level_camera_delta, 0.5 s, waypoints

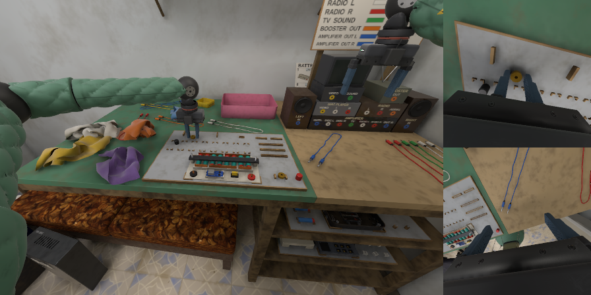R 436 144 500, 0 100 0, 98 0 -21, 110. L -132 381 644, 0 100 0, 100 0 -8, 30. Base. Camera 1231, 0 57 82, 100 0 0

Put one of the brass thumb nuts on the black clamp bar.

R500500500499500500500 L499484500500500500470 B500500500
